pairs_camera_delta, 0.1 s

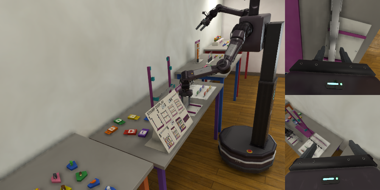R 619 -723 2078, -66 71 23, -13 -41 90, 110. L 382 67 1665, 12 91 39, 88 8 -46, 49. Base. Camera 800, -11 -91 -39

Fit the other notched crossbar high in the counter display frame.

R: position x=+0 y=+0 z=+0 | L: position x=+4 y=+19 z=+8 rotation rx=+0.0 ry=-0.4 rz=+0.2 | base forward=+0 left=+0 turn_left=+0.0
